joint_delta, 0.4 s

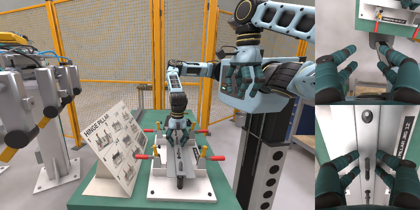R joints 97 7 -114 95 -85 66 96, 394 39 100, 0 1 -100, -99 17 1, 27, tips 19 -22 130, 19 22 130, -19 22 130, -19 -22 130. L joints 118 75 -68 139 -46 113 -17, 243 238 390, 0 0 -100, -4 -100 0, 41, tips 19 29 131, 19 -28 131, -19 -28 131, -19 28 131. Torso joints 751. Base. Camera 555 658 487, -10 -95 -29, -99 11 -2

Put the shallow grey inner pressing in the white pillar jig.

R490496491496490490504485t500528487i500456471m500456470r500544470 L500501500501501500501501t500500500i500500500m500500500r500500500 B500500500
